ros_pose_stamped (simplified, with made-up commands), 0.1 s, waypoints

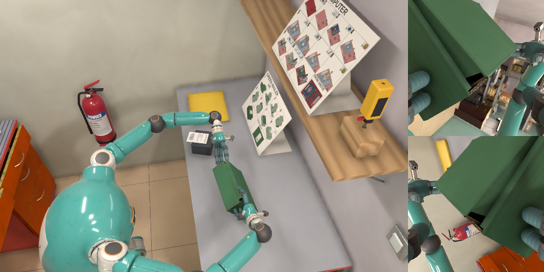R 636 -103 172, -4 91 -41, -20 -41 -89, 90, tips 0 -54 146, 12 52 147, -12 53 147. L 643 125 173, -11 -91 -41, 15 -42 89, 90, tips 0 54 146, 12 -53 147, -12 -53 147. Base. Camera 333 -802 1404, 16 67 -73, 96 -29 -5
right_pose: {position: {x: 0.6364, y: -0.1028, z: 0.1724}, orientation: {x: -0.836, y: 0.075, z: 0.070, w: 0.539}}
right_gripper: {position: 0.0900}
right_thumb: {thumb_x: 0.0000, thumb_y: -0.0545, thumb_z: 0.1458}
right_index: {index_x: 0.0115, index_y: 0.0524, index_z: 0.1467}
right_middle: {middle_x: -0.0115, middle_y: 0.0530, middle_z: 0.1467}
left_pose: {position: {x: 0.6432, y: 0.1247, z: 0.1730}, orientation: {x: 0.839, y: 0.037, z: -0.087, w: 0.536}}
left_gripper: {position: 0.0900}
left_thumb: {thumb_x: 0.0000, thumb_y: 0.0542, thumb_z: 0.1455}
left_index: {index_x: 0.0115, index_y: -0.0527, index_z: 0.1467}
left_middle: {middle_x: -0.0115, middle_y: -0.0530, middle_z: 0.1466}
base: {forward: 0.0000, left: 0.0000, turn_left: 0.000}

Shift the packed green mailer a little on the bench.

right_pose: {position: {x: 0.6119, y: -0.0969, z: 0.1669}, orientation: {x: -0.834, y: 0.036, z: 0.011, w: 0.551}}
right_gripper: {position: 0.0747}
right_index: {index_x: 0.0115, index_y: 0.0494, index_z: 0.1467}
right_middle: {middle_x: -0.0115, middle_y: 0.0453, middle_z: 0.1471}
left_pose: {position: {x: 0.6186, y: 0.1201, z: 0.1671}, orientation: {x: 0.835, y: -0.003, z: -0.031, w: 0.550}}
left_gripper: {position: 0.0754}
left_thumb: {thumb_x: 0.0000, thumb_y: 0.0543, thumb_z: 0.1455}
left_index: {index_x: 0.0115, index_y: -0.0467, index_z: 0.1467}
left_middle: {middle_x: -0.0115, middle_y: -0.0456, middle_z: 0.1474}
base: {forward: -0.0001, left: -0.0002, turn_left: -0.001}
